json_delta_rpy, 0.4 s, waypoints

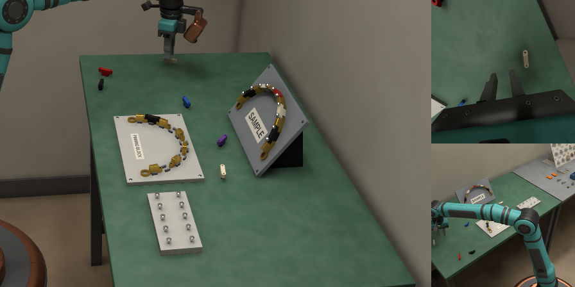R 560 554 70, 0 0 -100, 16 99 0, 26. Camera 738 -1435 1027, 0 84 -54, 99 6 9

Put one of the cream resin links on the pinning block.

{"arm": {"position": {"x": 1.2, "y": 62.5, "z": -20.6}, "rotation": {"roll": 0.3, "pitch": 0.1, "yaw": 0.0}}}
